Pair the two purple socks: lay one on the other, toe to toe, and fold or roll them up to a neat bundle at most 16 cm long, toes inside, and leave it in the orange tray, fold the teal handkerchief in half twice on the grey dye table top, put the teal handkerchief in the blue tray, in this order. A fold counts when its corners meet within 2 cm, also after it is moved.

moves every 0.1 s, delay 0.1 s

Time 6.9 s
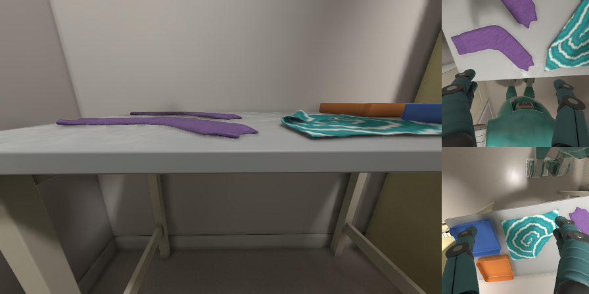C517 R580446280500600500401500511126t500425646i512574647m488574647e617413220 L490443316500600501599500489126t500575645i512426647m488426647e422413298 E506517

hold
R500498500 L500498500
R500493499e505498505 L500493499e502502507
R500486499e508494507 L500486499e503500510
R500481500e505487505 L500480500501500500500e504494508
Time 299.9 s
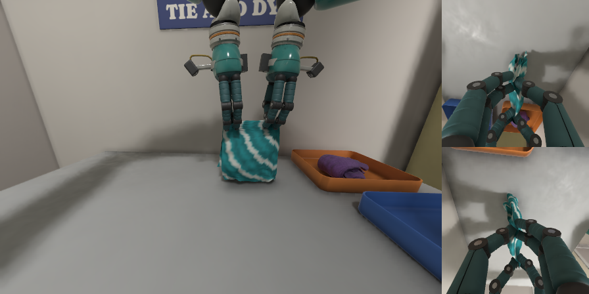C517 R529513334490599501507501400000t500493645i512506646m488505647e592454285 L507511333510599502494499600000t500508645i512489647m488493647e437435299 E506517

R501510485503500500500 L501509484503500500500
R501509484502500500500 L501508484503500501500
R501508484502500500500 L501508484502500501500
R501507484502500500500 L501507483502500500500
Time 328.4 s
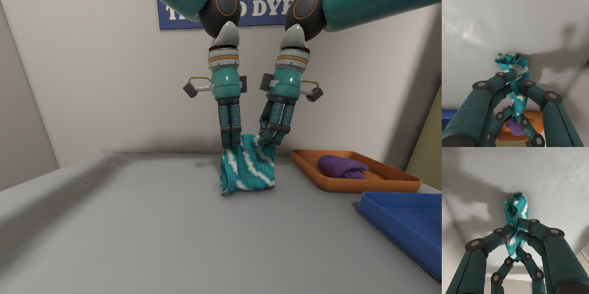C517 R526522333477597504506505400007t500487645i512512646m488511646e597458283 L507521332510599507494493600000t500510646i512495648m488495648e437435299 E506517

R490502500497499515500m500501500e509512496
R490502500497500515500
R491502500497500513500
R493501500498500510500
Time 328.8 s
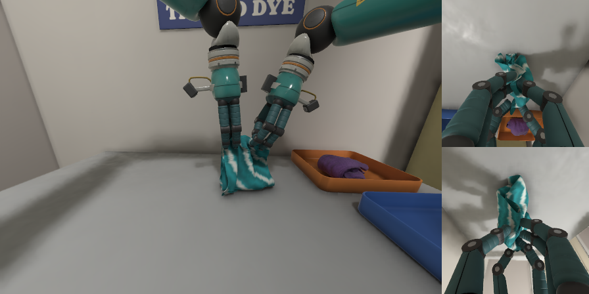C517 R521522333455589498506501400014t500484645i512515646m488515647e601465282 L507521332510599507494493600000t500510646i512495648m488495648e437435299 E506517

R495501500499500507500
R497500500
R499500499499500501500
hold
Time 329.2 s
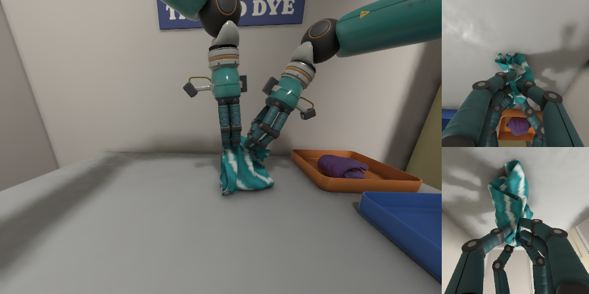C517 R519523333448585497506500400014t500484645i512515646m488515647e602468281 L507521332510599507494493600000t500510646i512495648m488495648e437435299 E506517

Rt500504500i500496500m500496500
Rm500495500
Rt500505500i500495500m500495500
Rt500505500i500495500m500495500
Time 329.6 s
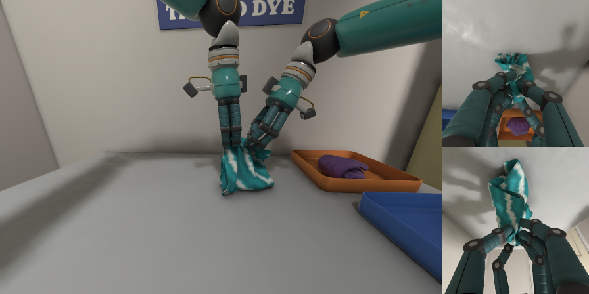C517 R519522332447585496506500400007t500487645i512512646m488511647e602468281 L507521332510599507494493600000t500510646i512495648m488495648e437435299 E506517

Rt500505500i500495500m500495500
Rt500505500i500495500m500494500
Rt500505500i500495500m500494500
Rt500505500i500495500m500494500
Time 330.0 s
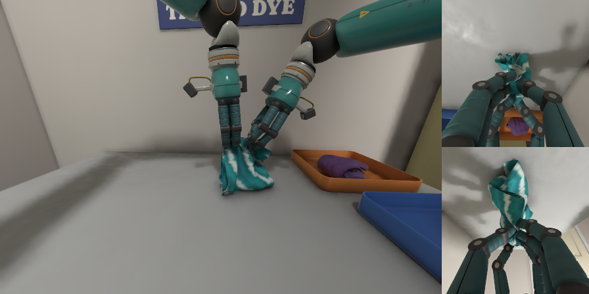C517 R519523332447585496506500400000t500492646i512507647m488506647e602468281 L507521332510599507494493600000t500510646i512495648m488495648e437435299 E506517

Rt500506499i500494499m500494499
Rt500507497i500495498m500494497
Rt500514493i500489495m500488494
Rt500519490i500485493m500484492
Rt500520490m500483492
Ri500484492
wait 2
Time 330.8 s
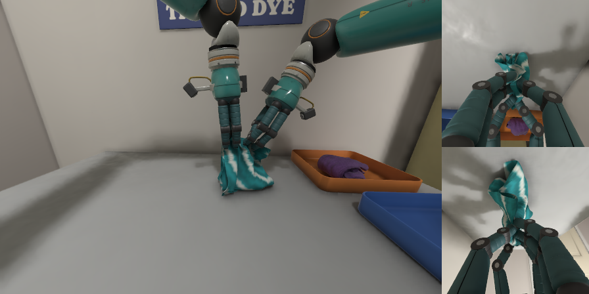C517 R519522332447585496506500400000t500493647i512505648m488505648e602468281 L507521332510599507494493600000t500510646i512495648m488495648e437435299 E506517

R501496499 L500496499
R501491498500500501500 L500491497499500501500
R502483496 L500483495497500503500
R503477493500499502500 L501477494496500503500
R504475491 L502475491496499503500
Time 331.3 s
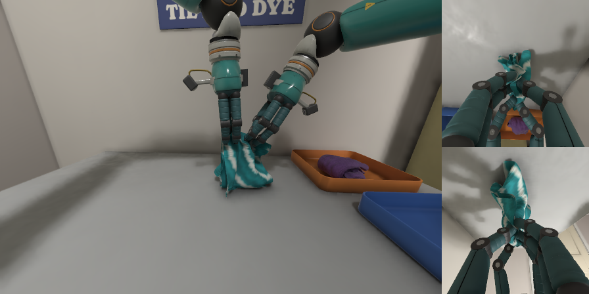C517 R519519331447585496506500400000t500493647i512505648m488505648e603466281 L507517330508600505494495600000t500509646i512495648m488495648e438434298 E506517

R505477488500498502500 L502478488497498504500
R506483484500496502500 L504484483498497504500
R508489480500494502500 L507489477498495503500
R508494477500494501500 L508493473498494503500e509485492
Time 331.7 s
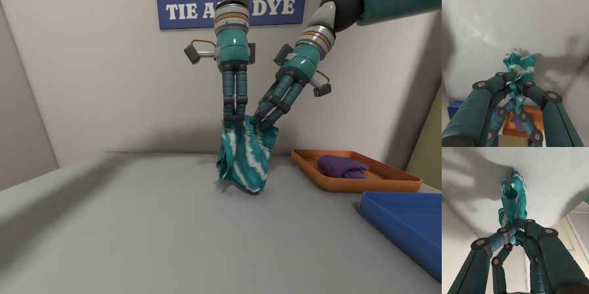C517 R521509326444583495510500400000t500493647i512505648m488505648e608462277 L508507325503600501491499600000t500509646i512495648m488495648e440429296 E506517

R508495476500493501500 L508495472499493503500
R509496475499493501500 L509495471500493503500
R509498475499493501500 L509496472499493503500
R508496476500493501500 L508496473499493502500
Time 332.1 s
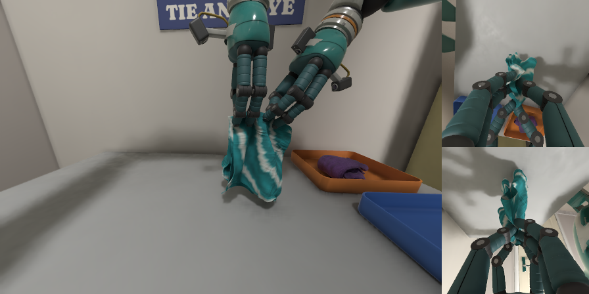C517 R525507316444582489519500402000t500493647i512505648m488505648e614462272 L511505313498600500481500598000t500509646i512495648m488495648e444423292 E506517

R507496478499494501500 L507496475499494502500
R506498483499495501500 L505497480500496502500
R504499489 L504498487500497501500
R502499495500498500500 L502499495
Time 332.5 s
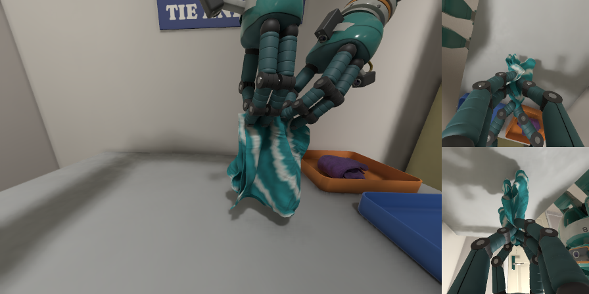C517 R528505306444581484528500404000t500493647i512505648m488505648e618461268 L514504302495600499473500596000t500509646i512495648m488494648e448419290 E506517

hold
L499500500
hold
hold
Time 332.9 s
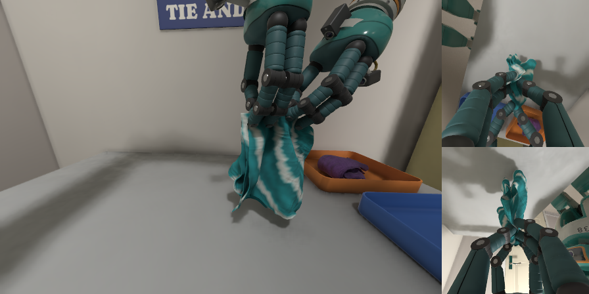C517 R529505305444581483530500404000t500493647i512505648m488505648e619461267 L515503301495600499471500596000t500509646i512495648m488494648e449418289 E506517

hold
hold
hold
hold
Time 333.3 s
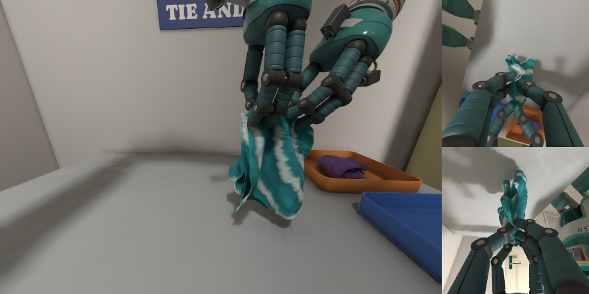C517 R529505305444581483530500404000t500493647i512505648m488505648e619461267 L515503301495600499471500596000t500509646i512495648m488494648e448418289 E506517

hold
hold
hold
R500503501 L500503500
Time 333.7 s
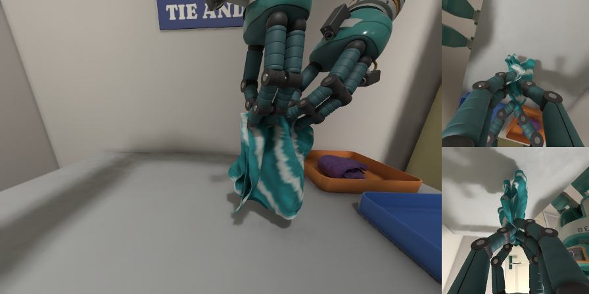C517 R529505305444581483530500404000t500493647i512505648m488505648e619461267 L515503301495600499471500596000t500509646i512495648m488494648e448418289 E506517

R500507502500501500500 L500506501
R500511503 L499511503
R499514504 L499514505499499500500
R498515508 L498515507
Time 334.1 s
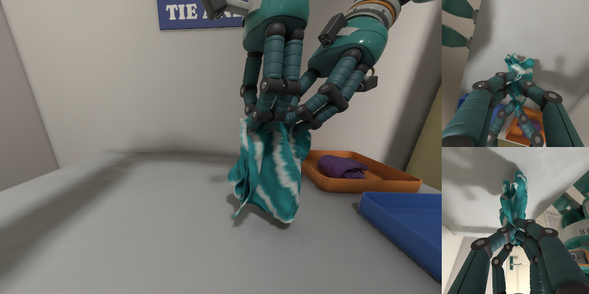C517 R528508306444581483529500404000t500493647i512505648m488505648e619462267 L515506301495600499471500596000t500509646i512495648m488494648e449420290 E506517

R497514511 L496514510
R496512513 L495512512
R496511514500501500500 L495511514
R496511515 L495511516
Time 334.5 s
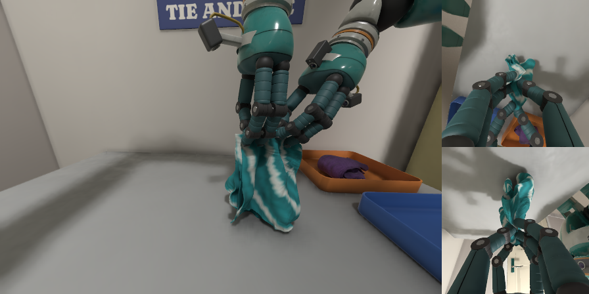C517 R527514310444581483529500404000t500493647i512505648m488505648e616466270 L513512305495600498471501596000t500509646i512495648m488494648e449424293 E506517

R496511517499500500500 L495512518499500500500
R495511520498500499500e486504513 L494512519
R494512521 L493512520499500500500
R494512521499500499500 L493511521499500500500
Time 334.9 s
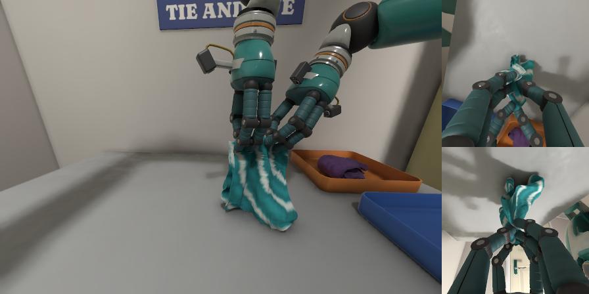C517 R525519317444581482528498404000t500493647i512505648m488505648e611469275 L511517313495600497471502596000t500509646i512495648m488494648e448429296 E506517

R494512522 L493512521498500499500
R494516522499500500500 L493516522
R494519522 L493519523
R494520523499501499500 L493520522499500500500
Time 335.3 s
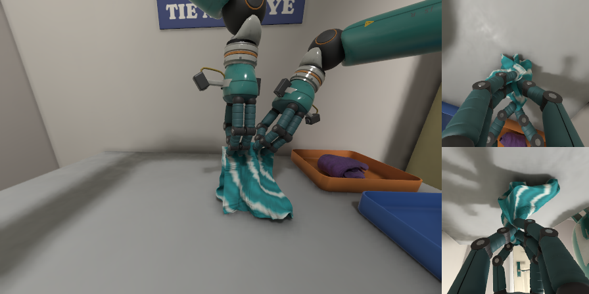C517 R522524327444581480529496404000t500493647i512505648m488505648e603472281 L508522323496600494471504596000t500509646i512495648m488494648e447435299 E506517

R494520523 L493521522e504516505
R494521522 L493522522e505517505
R495522521500500500500 L494522521
R495524520 L494523520
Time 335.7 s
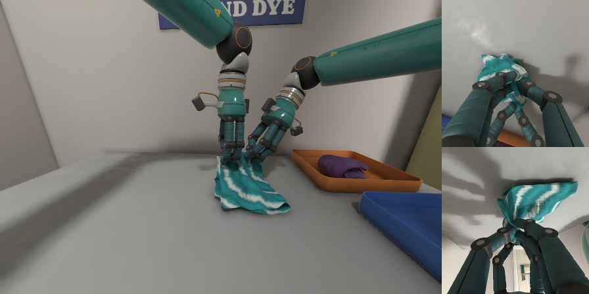C517 R519533336445581480528495404000t500493647i512505648m488505648e592478286 L505531332496600493471506596000t500509646i512495648m488494648e448443301 E506517

R495521520 L494521520
R495520517 L494520517
R496516515 L495516514
R498511510 L497511510
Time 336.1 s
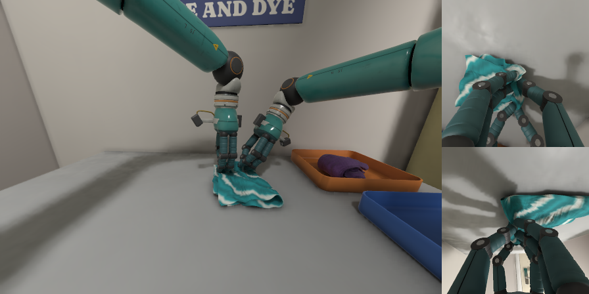C517 R516542345445581479529495404000t500493647i512505648m488505648e580483290 L503541340496600493471506596000t500509646i512495648m488494648e450452304 E506517

R499506506 L498506506
hold
hold
L500501500
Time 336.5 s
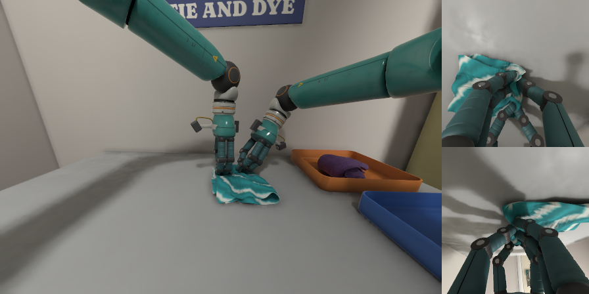C517 R516546348445581479529495404000t500493647i512505648m488505648e574485291 L502544343496600493471506596000t500509646i512495648m488494648e451456304 E506517

hold
Rt500519490i500485493m500484492
Rt500511493i500492495m500492495 Lt500488493i500507495m500509494
Rt500496497i500505498m500506498 Lt500502497i500494498m500495497
Rt500486499i500514499m500515499 Lt500512499i500486499m500486498
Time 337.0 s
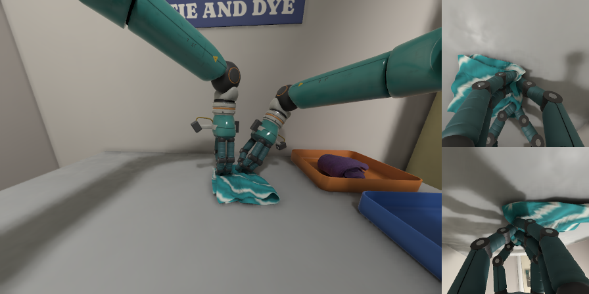C517 R516546348445581479528495404000t500493645i512506646m488506647e574485291 L502544343496600493471505596000t500509645i512493646m488493647e451456304 E506517

Rt500484500i500516500m500517500 Lt500514500i500485500m500485499
Lt500511501m500489501
Rt500495500i500506500m500505500 Lt500504501
Rt500499500i500502500 Li500499500
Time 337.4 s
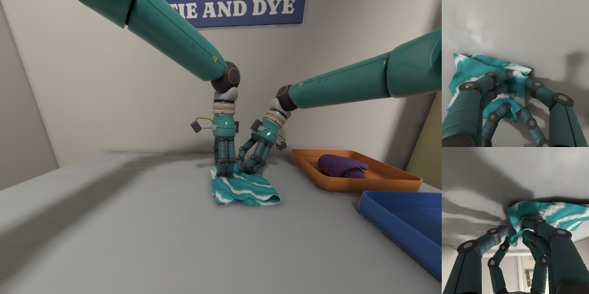C517 R516546348445581480528495404026t500478645i512520646m488521647e574485291 L502544343496600493471505596026t500522645i512480646m488479646e451456304 E506517

Rt500498500i500502500m500502500 L500499500t500502500i500498500m500498500
R500496500500500499500 L500496500500500499500
R501492500501500498500t500499500 L500492499501500498500t500501500
R502485499502500497500 L499486498502500497500
R503480496502499495500 L499481495502500497500
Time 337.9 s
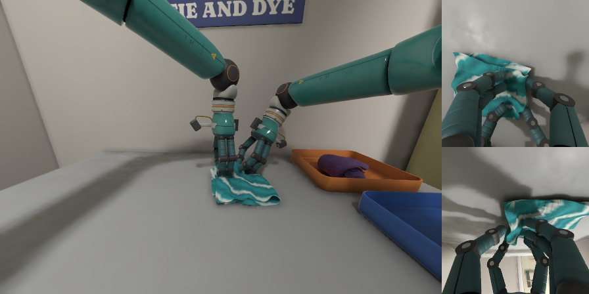C517 R516544348446582480528495404030t500476645i512522646m488523647e575483291 L502542343498600494471505596030t500524646i512477646m488477646e450454304 E506517

R507479489503499492500 L501481487502500497500
R510482480504500489500 L504483478502500497500
R514485473505500487500 L506485470502500497500
R516487468505499486500 L508487466501500497500
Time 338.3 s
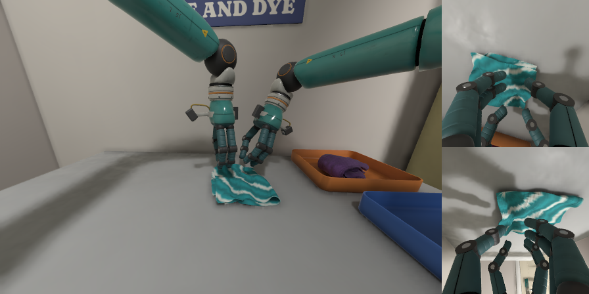C517 R519536343456588484528497404030t500476645i512523646m488523647e585475289 L503534338502600497471503596030t500524646i512477646m488477646e444445302 E506517

R516488465504499486500 L508489464501500497500
R516488465504499486500 L508489464501500497500
R516489466504499486500 L508489464e498479492
R515489469504500486500e507486495 L507489467501500498500e501480491
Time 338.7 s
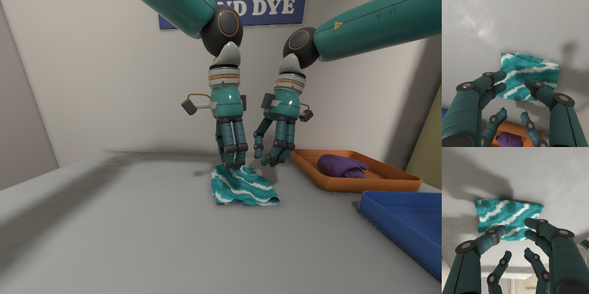C517 R528530327479597492529498404030t500476645i512523646m488523647e598461283 L507528320507600500471502596030t500524646i512477646m488477646e440434298 E506517

R511492477503500490500e506481494 L505492476
R508497485501500494500 L503497484500499499500
R503496494500500497500 L502497493
R501500498
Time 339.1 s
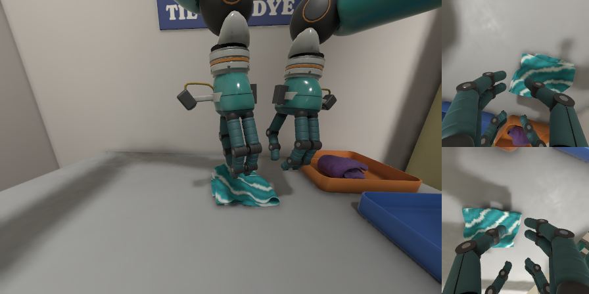C517 R533527319491600496528499404030t500476645i512523646m488523647e600456282 L508526311509600501471501596030t500524646i512477646m488477646e440430296 E506517

hold
hold
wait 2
R499500500
hold
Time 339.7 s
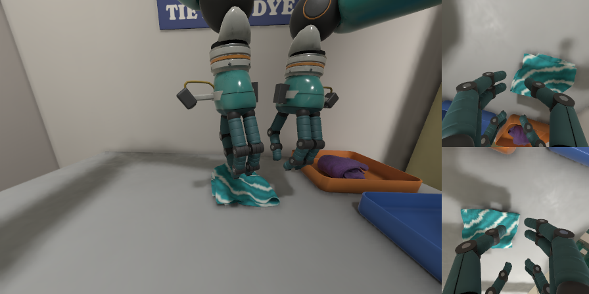C517 R533527318492600496528498404030t500476645i512523646m488523647e600456282 L509526311509600501471502596030t500524646i512477646m488477646e440430296 E506517

hold
hold
R498503501500502501500t500502500i500499500m500498500 L499503503500502500500t500497499i500501500m500501500
R496507502500504502500t500507498i500495499m500494498 L498507506500505500500t500493498i500504499m500504499
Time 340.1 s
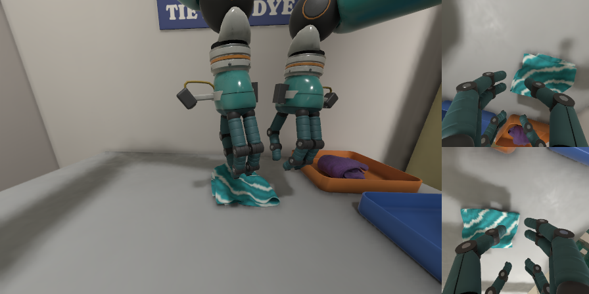C517 R533527318492600496528498404030t500476645i512523646m488523647e600456282 L509526311509600501471502596030t500524646i512477646m488477646e440430296 E506517

R493513505500507503500t500502499i500498499m500497499 L497513512500508500500t500497500i500501500m500502500
R491517507501510504500t500507498i500494498m500494498 L496517516501511500500t500495499i500505499m500505499
R489519508501512504500t500498501i500501501m500502501 L495519518501513500500t500503501i500500501m500500501
R489518508501512504500 L495518518501512500500
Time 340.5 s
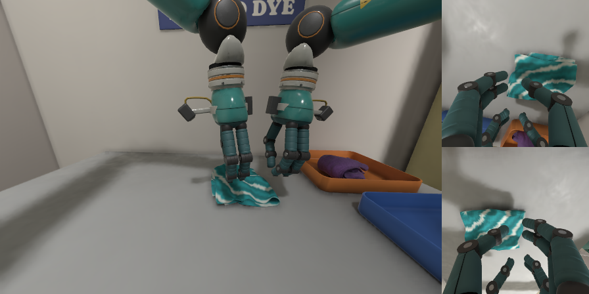C517 R529533320487599498516500401019t500482644i512518645m488518645e599459283 L507532317509600501484501599021t500518645i512480646m488481646e439435299 E506517

R492514506501509504500 L496514514501509500500
R495509503500505503500t500498501 L498509508501506500500m500499500
R498504501500502501500 L500505503
hold
